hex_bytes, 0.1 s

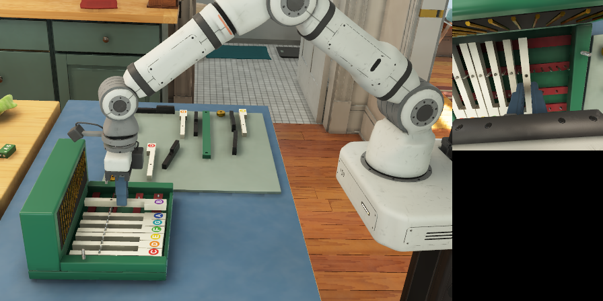R -186 624 946, 0 100 0, -4 0 100, 11. Camera 1571, 2 47 88, 100 -5 0

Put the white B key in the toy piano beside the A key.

8037FB816800800800FFF
